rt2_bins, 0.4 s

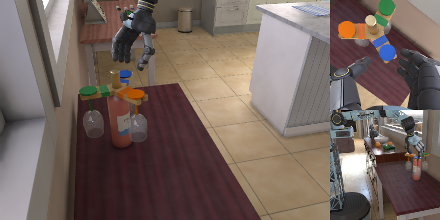R 730 -518 293, 33 26 -91, 64 -77 1, 77, tips 0 -51 176, 30 48 178, 0 49 178, -30 48 178. Camera 742 450 695, -12 -83 -54, -99 14 0

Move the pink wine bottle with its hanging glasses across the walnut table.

0 156 180 158 91 166 142 127 128 128 128 128 128 128 128 128 128 128 128 128
